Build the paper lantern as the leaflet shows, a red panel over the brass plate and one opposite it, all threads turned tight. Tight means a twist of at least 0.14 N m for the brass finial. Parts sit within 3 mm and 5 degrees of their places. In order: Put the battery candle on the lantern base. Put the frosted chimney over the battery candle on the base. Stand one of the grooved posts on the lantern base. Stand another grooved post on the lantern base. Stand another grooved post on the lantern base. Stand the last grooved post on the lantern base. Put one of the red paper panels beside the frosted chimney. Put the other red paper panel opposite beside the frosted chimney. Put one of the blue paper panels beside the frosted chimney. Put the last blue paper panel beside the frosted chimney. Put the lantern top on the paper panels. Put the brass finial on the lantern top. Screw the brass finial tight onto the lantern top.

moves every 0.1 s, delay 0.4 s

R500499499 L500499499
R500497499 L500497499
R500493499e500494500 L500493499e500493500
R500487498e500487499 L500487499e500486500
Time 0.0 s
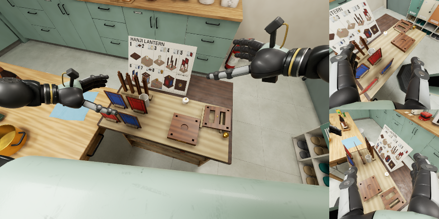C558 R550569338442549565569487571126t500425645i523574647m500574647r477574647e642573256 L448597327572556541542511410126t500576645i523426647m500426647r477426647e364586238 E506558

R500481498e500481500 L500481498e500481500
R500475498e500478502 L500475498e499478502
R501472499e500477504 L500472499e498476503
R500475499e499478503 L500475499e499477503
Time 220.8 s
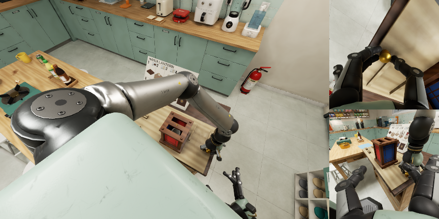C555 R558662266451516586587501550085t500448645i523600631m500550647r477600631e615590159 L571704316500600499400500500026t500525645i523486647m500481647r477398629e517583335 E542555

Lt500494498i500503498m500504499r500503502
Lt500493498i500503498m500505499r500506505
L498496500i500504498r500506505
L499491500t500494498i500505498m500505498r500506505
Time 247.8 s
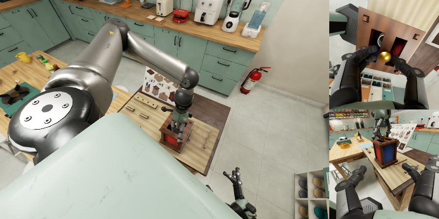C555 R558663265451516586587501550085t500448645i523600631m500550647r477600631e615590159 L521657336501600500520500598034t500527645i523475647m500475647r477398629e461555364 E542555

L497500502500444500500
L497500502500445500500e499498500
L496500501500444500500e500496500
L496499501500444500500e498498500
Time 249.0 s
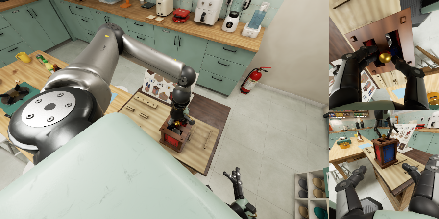C555 R558662265451516586587501550085t500448645i523600631m500550647r477600631e615590159 L519657338501600500426500433034t500526645i523475647m500475647r477398629e456559364 E542555

Lt500498500i500502500m500502500
Lt500495500i500505500m500505500
Lt500495500i500505500m500505500
Lt500495500i500505500m500505500
Lt500501500i500505500m500506500
Lt500501500i500505500m500506500
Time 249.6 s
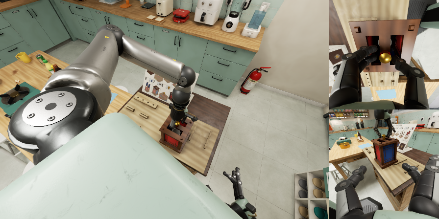C555 R558663266451516586587501550085t500448645i523600631m500550647r477600631e615590159 L518657338501600500440500420033t500526645i523476647m500475647r477398629e455560364 E542555

Li500505500m500501500
Li500505500
Li500505500
Li500505500
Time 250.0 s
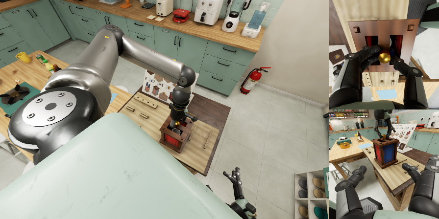C555 R558663266451516586587501550085t500448645i523600631m500550647r477600631e615590159 L518657338501600500440500420024t500523645i523481647m500480647r477398629e455560364 E542555

Li500505500
L499499500500504500500i500505500
L500499500500523500500i500506500
L501500501500544500500t500497499i500502499m500503499
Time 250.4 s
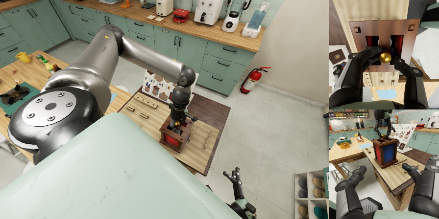C555 R558663265451516586587501550085t500448645i523600631m500550647r477600631e615590159 L519657338501600500440500420025t500524645i523487647m500481647r477398629e455560364 E542555

L502500501500554500500t500493498i500504498m500506498r500503503e505494501
L502499500500555500500t500488496i500507496m500510497r500506505
L503499499500556500500t500486495i500509495m500511496
L503499498500555500500i500508496r500506505e507493501
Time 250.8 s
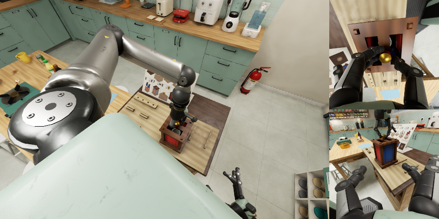C555 R558663266451516586587501550085t500448645i523600631m500550647r477600631e615590159 L519657338501600500429500429025t500524645i523492647m500481647r477398629e455559364 E542555

L502499498500555499500m500511496r500506505
L502499497500555499500r500507505
L501499497500556500500r500507505
L501499497500556500500e509492500
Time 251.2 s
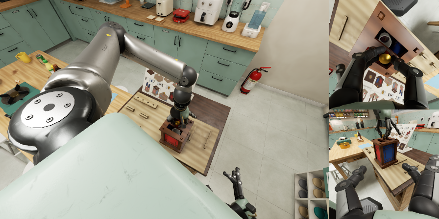C555 R558663265451516586587501550085t500448645i523600631m500550647r477600631e615590159 L520657339500600500400500505022t500522645i523494646m500483647r477402633e458557364 E542555

L500499496500555500500i500506498r500505503
L500499496501555500500
L499499496501556500500
Re500500501 L498499497500555500500r500503502e504493500
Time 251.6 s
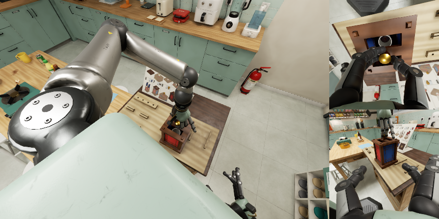C555 R558663265451516586587501550085t500448645i523600631m500550647r477600631e615590159 L521658338501600500437501578022t500522644i523495645m500483647r477409639e460556364 E542555

L497499497500556500500
L496499497500556500500
L496499497500557499500e501494500
L496499498500555499500m500512496r500499499e501490500
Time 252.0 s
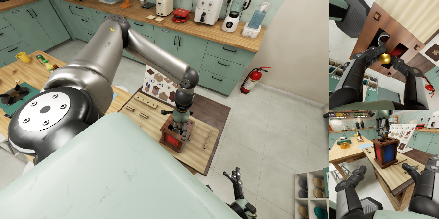C555 R558662265451516586587501550085t500448645i523600631m500550647r477600631e615590159 L521657336500600500514500599022t500522644i523495646m500483647r477414642e462553364 E542555

L496499499500556500500
L496499499501555500500
L496499500500556499500r500502501
L496499501500556500500
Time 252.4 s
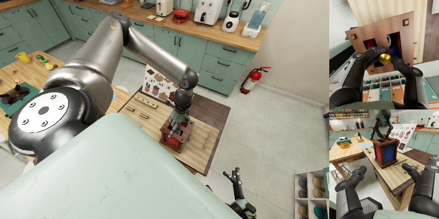C555 R558663265451516586587501550085t500448645i523600631m500550647r477600631e615590159 L520658335501600500583500555022t500522644i523495646m500483647r477416643e462550364 E542555

L496499501500556500500e497502500
L497499502500556499500
L497499502500556499500
L498499502500556500500
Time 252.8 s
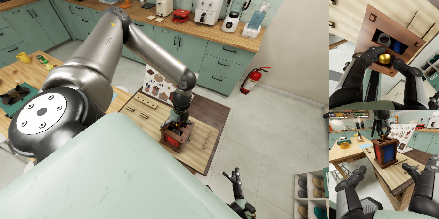C555 R558663265451516586587501550085t500448645i523600631m500550647r477600631e615591159 L519658335501600500597499475022t500522644i523495646m500483647r477415642e463548364 E542555

L499499502500555500500e506492499
L500499503500551500500
L500499502500532499500
L499499500500512500500
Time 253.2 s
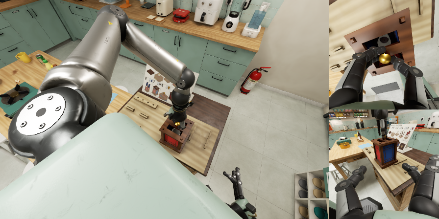C555 R558663265451516586587501550085t500448645i523600631m500550647r477600631e615590159 L518658336501600500546499411022t500522644i523495646m500483647r477417643e461547364 E542555

Lt500489497i500503499m500510497r500501500
Lt500491497i500502499m500509497
Lt500493498i500501499m500507498
Lt500498499i500501499m500503499r500499500
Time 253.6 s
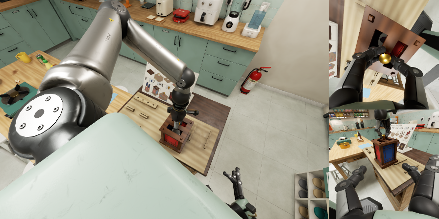C555 R558663265451516586587501550085t500448645i523600631m500550647r477600631e615590159 L518658338501600500479500402022t500522644i523495646m500483647r477417643e462544364 E542555

Lt500501500i500501500m500500499
Li500499500m500499500
L499499499500496499500t500501500
L498499498500476499500m500499500
L498499497500455500500t500503500i500497500m500497500
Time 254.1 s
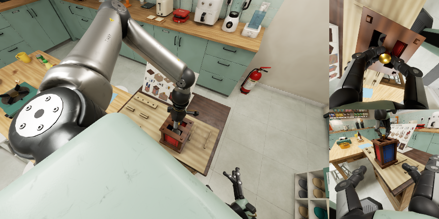C555 R558663265451516586587501550085t500448645i523600631m500550647r477600631e615590159 L518658338500600500477500403023t500522645i523494646m500482647r477418643e463544364 E542555

L499500496500444501500t500507500i500490500m500494500r500494496e500505501
L500500496500443500500t500506500i500484500r500490493e502506500
L501499496500443500500t500503500i500482500m500497500r500489493e501508500
L500499496500443500500i500489501r500487491e500508500
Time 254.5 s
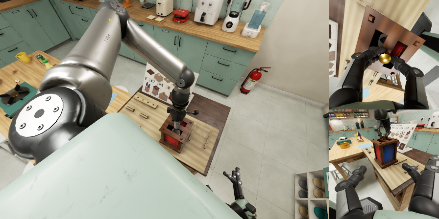C555 R558663265451516586587501550085t500448645i523600631m500550647r477600631e615590159 L518657337501600500492500400026t500524645i523493646m500480647r477417644e462545364 E542555

L501499497500443500500t500498500i500496501r500489492e500506500
L501500498500443500500r500492494
L503499499500443500500t500497500
Re500501500 L503500500500443500500r500498498e501506500
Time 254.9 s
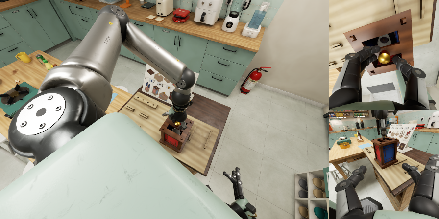C555 R558662265451516586587501550085t500448645i523600631m500550647r477600631e615590159 L518657336501600500570500428037t500529645i523480646m500475647r477410638e461548364 E542555

L503499500500443500500r500498498
L502499500500443500500
L501499501500442500500r500497497e499506500
L502499503500443500500
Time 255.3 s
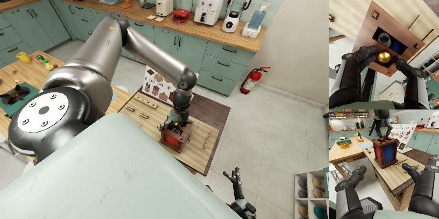C555 R558663266451516586587501550085t500448645i523600631m500550647r477600631e615590159 L519658335500600500600500507035t500528645i523475647m500475647r477399631e461551364 E542555

L501500503500442500500
L500500502500442500500e499504500
L500499502500442500500
L499499503500444500500
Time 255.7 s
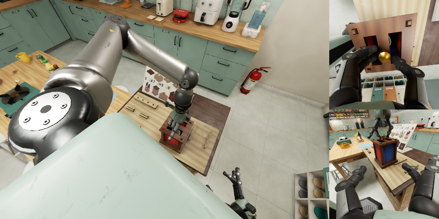C555 R558663266451516586587501550085t500448645i523600631m500550647r477600631e615590159 L521657336501600500560500580034t500526645i523476647m500475647r477400631e461554364 E542555

L497499503500444500500
L497499502500446500500e496502500
L498500501500467500500
L499500500500488500500
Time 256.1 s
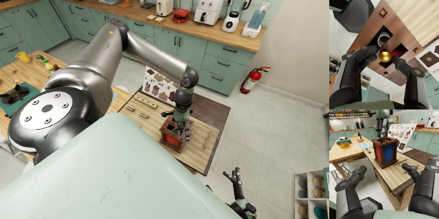C555 R558662265451516586587501550085t500448645i523600631m500550647r477600631e615590159 L521657337501600500477500597034t500526645i523476647m500475647r477400631e460556364 E542555

hold
hold
Lt500498500i500502500m500502500r500498498
Lt500495500i500505500m500506500
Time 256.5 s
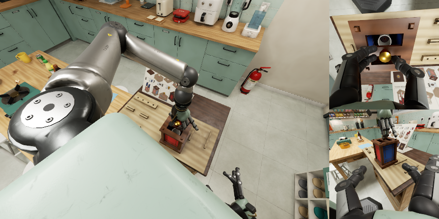C555 R559663265451516586587501550085t500448645i523600631m500550647r477600631e615590159 L521658338501600500419500559034t500526645i523476647m500475647r477400631e459558364 E542555

Li500505500
Lt500495500i500505500m500506500r500497497
Lt500495500i500505500m500506500
Lt500501500i500505500m500506500
Lt500501500i500505500m500501500
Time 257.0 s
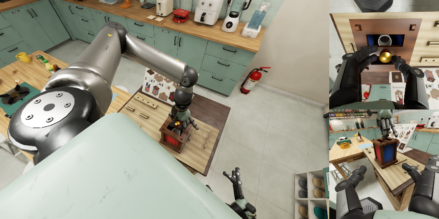C555 R558663265451516586587501550085t500448645i523600631m500550647r477600631e615590159 L521658338500600500418501558030t500525645i523477647m500477647r477400632e458558364 E542555

Li500505500m500500499
Li500506500
Li500506500
Li500506500
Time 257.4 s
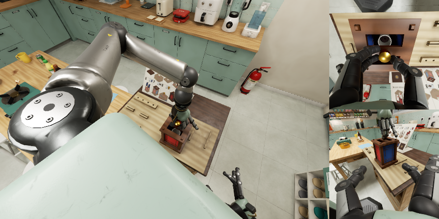C555 R558663265451516586587501550085t500448645i523600631m500550647r477600631e615590159 L521658338500600500418501558022t500522645i523483647m500482648r477401632e458558364 E542555

L499499500500502500500t500490497i500507497m500507498r500498498
L500499499500511500500t500480492i500513493m500514495r500501500
L500499499500522500500t500473488i500518490m500520492r500504503
L500499498500527499500t500477490i500515492m500517493r500505504
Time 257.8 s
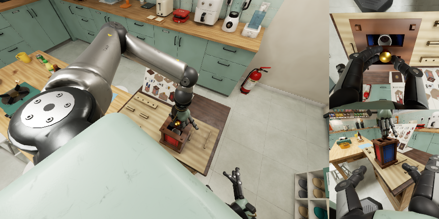C555 R558663265451516586587501550085t500448645i523600631m500550647r477600631e615590159 L521658338500600500418501558024t500523645i523488647m500482647r477401632e458558364 E542555

L500499498500527499500t500483493i500512494m500514495r500504503
L499499497500528500500r500503502
L499499497501528500500
L500499498501528500500r500501501e506496500
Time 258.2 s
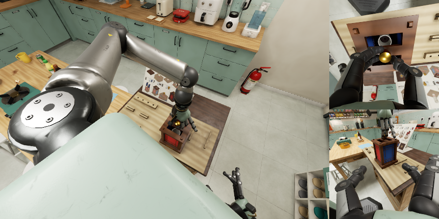C555 R558663265451516586587501550085t500448645i523600631m500550647r477600631e615590159 L521658338500600500429500571019t500521644i523491646m500484646r477405636e459557364 E542555

L500499498500528500500
L499498498500527500500
L498498498500528500500
L499499498500528500500
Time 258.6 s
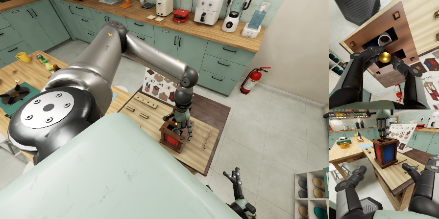C555 R558663265451516586587501550085t500448645i523600631m500550647r477600631e615590159 L521658337501600500464501593019t500521644i523490646m500484646r477412641e459557364 E542555

L499499498500527500500e505495500
L498499498501528500500
L498498498501528500500
L498499498500527500500
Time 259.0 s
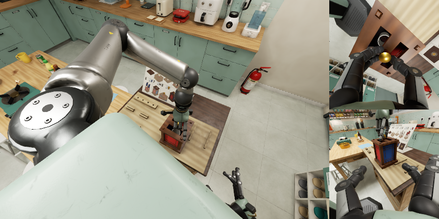C555 R558663265451516586587501550085t500448645i523600631m500550647r477600631e615590159 L521658337501600499505500600019t500520644i523490646m500483646r477411640e460556364 E542555

L498499498500527500500
L498499498500527500500
L498499498500528499500e501494500
L498499499500528499500
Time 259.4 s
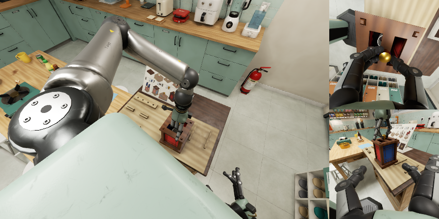C555 R558663265451516586587501550085t500448645i523600631m500550647r477600631e615590159 L521657336500600500546500589019t500521644i523490646m500483646r477411640e461554364 E542555

L497498499501528500500
L497499499501527500500
L498499499500527500500
L498499500500528500500
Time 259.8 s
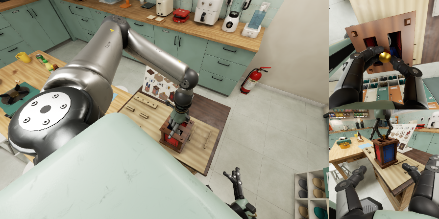C555 R558663265451516586587501550085t500448645i523600631m500550647r477600631e615590159 L520658335501600499578500563019t500521644i523490646m500484646r477411640e461553364 E542555

L498498500500528499500
L497498499500527499500
L497499500500528500500e502494500
L497499500501528500500
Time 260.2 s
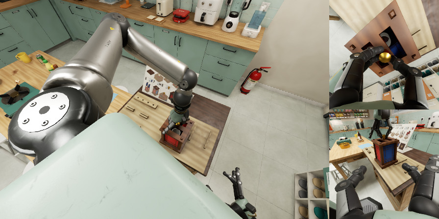C555 R558663265451516586587501550085t500448645i523600631m500550647r477600631e615590159 L520658335500600500597500526019t500521644i523490646m500484646r477411640e461552364 E542555

L498499500500527500500
L498499500500527500500
L498499500500527499500
L498498500500527499500t500483494i500512495m500515494
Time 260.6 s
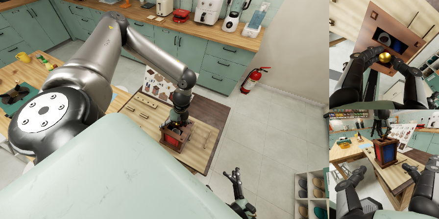C555 R558663265451516586587501550085t500448645i523600631m500550647r477600631e615590159 L519658335500600499599499484019t500521644i523490646m500484646r477411640e461550364 E542555

L498498501500528500500
L498499501500528500500e501495500
L498499501500527500500
L499499500500527499500
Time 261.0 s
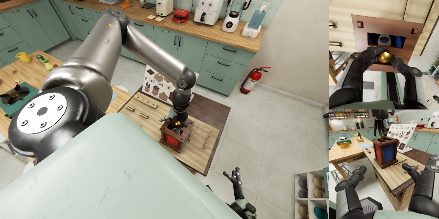C555 R558663265451516586587501550085t500448645i523600631m500550647r477600631e615590159 L518658336500600500584499446019t500521644i523490646m500484646r477411640e461549364 E542555

L499499500500527499500
L498499501500527500500
L499499501500527500500t500480492i500514494m500517493e502494500
L499498501500521500500t500478491i500516493m500519493
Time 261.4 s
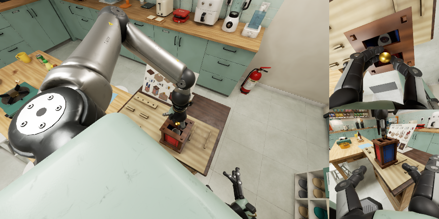C555 R558663265451516586587501550085t500448645i523600631m500550647r477600631e615590159 L518658337500600500554500416019t500521645i523490646m500484646r477411640e461547364 E542555

L499499499500499500500t500476489i500518492m500520492
hold
Li500517492m500520491
hold
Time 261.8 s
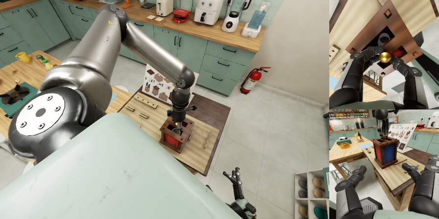C555 R558663265451516586587501550085t500448645i523600631m500550647r477600631e615590159 L518658337501600499517499401019t500521645i523490646m500484646r477411640e462546364 E542555

hold
L500499500500503500500t500477490i500515493m500519492
L500499500500506500500t500483493i500511495m500515494r500501500
L499499500500507500500
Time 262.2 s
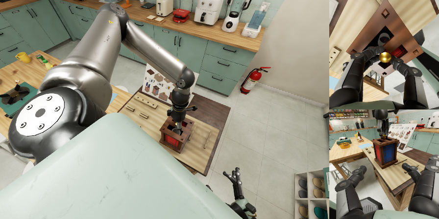C555 R558663265451516586587501550085t500448645i523600631m500550647r477600631e615590159 L518658337500600499518499402019t500520645i523491646m500484646r477411640e462546364 E542555

L499499500500507500500t500481492i500513494m500517493r500501501
L499499500500507500500t500478491i500515493m500518492r500504502
L499499500500507499500t500476489i500517492m500520491
L499499499500499500500r500502501
Lr500503501
